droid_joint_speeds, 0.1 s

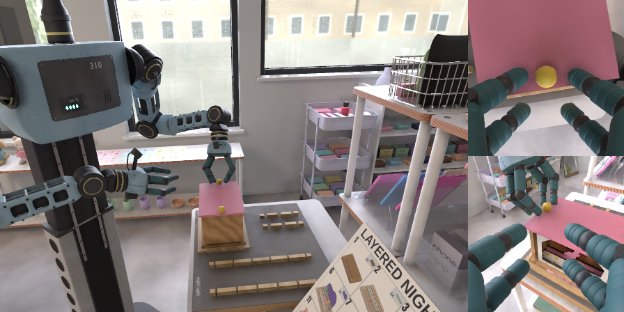R joints 5 36 -68 126 -163 21 -90, 266 113 224, 29 91 -31, 95 -30 1, 31, tips 18 -24 131, 19 23 131, -19 23 131, -19 -24 131. L joints -30 15 26 130 51 -93 25, 312 298 157, 25 -38 -89, -86 -51 -3, 33, tips 18 26 131, 19 -23 131, -19 -23 131, -19 22 131. Torso joints 928. Base. Camera 884 -422 637, -53 75 -39, 82 57 -2

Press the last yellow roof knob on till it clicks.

[-0.14, 0.13, 0.12, 0.12, 0.17, -0.02, -0.20, 0.37, 0.000, 0.000, 0.000, 0.000, 0.000, 0.000, 0.000, 0.000, 0.000, 0.000, 0.000, 0.000, 0.04, 0.07, 0.17, 0.23, 0.17, -0.27, 0.17, 0.44, -0.001, 0.110, 0.003, 0.000, -0.120, 0.000, 0.000, -0.121, 0.000, 0.000, 0.112, 0.000, 0.002, 0.000, 0.000, 0.00]
